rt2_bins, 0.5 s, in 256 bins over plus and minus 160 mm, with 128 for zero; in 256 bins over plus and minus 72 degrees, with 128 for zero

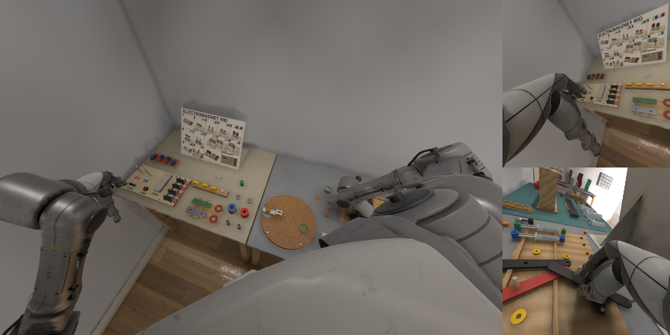R 201 -689 25, -2 -29 -96, -96 -25 9, 15, tips 16 34 134, 25 64 135, 7 65 135, -11 44 66. L 498 233 393, 0 0 -100, -100 0 0, 104, tips 9 10 133, 25 -112 135, 6 -113 135, -11 -113 131. Base. Head -24 52. Camera 123 -33 850, 56 -25 -79, -41 -91 0

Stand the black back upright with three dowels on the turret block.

0 127 128 155 128 128 128 255 127 128 128 128 128 128 128 128 128 128 129 126 128 128 128 128 128 128 0 128 128 128 128 128 128 128 128 128 128 128 128 128 128 128 128 128
